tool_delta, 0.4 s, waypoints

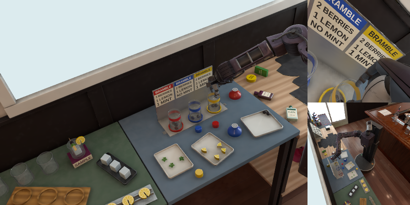R 149 862 1039, 0 100 0, -29 0 96, 17, tips 13 18 105, 12 59 106, 6 37 60, -8 34 54, -18 33 48. Base. Camera 966, -9 64 76, 99 14 0

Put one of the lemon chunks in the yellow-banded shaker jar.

R500500497500500500499t500501500i500501500m499500502r500500501l500499501 B500500500
